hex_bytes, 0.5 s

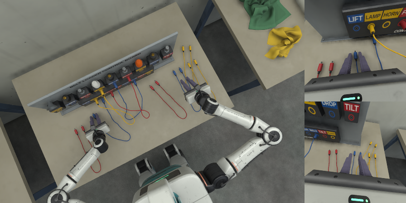R 188 1130 254, -32 71 63, 89 0 46, 25. L -359 1267 54, -36 71 61, 86 0 50, 26. Base. Camera 1284, 0 99 12, 100 0 0

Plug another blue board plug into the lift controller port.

800800800800800800CD0800800800800800800FF0800800800
